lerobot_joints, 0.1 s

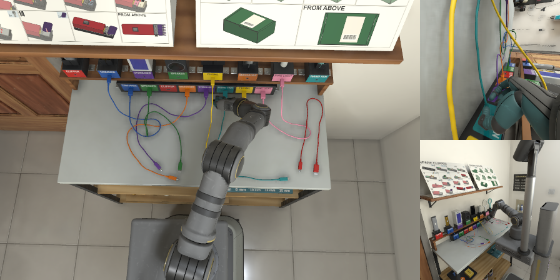R joints 16 65 -12 74 -93 -60 -10, 619 -90 28, 71 1 -70, -3 100 -1, 9, tips 14 24 91, 14 55 92, 6 37 62. Torso joints 578. Base. Camera 117 -52 1145, 29 1 -96, 2 -100 0
{"j1.pos": 16.3, "j2.pos": 65.2, "j3.pos": -11.9, "j4.pos": 74.3, "j5.pos": -93.5, "j6.pos": -59.7, "j7.pos": -9.6, "grip.pos": 11, "thumb_x.pos": 14.4, "thumb_y.pos": 24.2, "thumb_z.pos": 90.8, "index_x.pos": 14.5, "index_y.pos": 54.7, "index_z.pos": 91.8, "middle_x.pos": 5.6, "middle_y.pos": 36.8, "middle_z.pos": 62.5, "t1.pos": 578.2, "forward.pos": 0.0, "left.pos": 0.0, "turn_left.pos": 0.0}

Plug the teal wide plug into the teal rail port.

{"j1.pos": 16.4, "j2.pos": 65.9, "j3.pos": -11.9, "j4.pos": 73.4, "j5.pos": -93.5, "j6.pos": -59.8, "j7.pos": -9.4, "grip.pos": 5, "thumb_x.pos": 14.4, "thumb_y.pos": 29.2, "thumb_z.pos": 90.8, "index_x.pos": 14.5, "index_y.pos": 49.8, "index_z.pos": 91.8, "middle_x.pos": 5.5, "middle_y.pos": 36.9, "middle_z.pos": 62.0, "t1.pos": 578.2, "forward.pos": 0.3, "left.pos": -0.1, "turn_left.pos": 0.0}
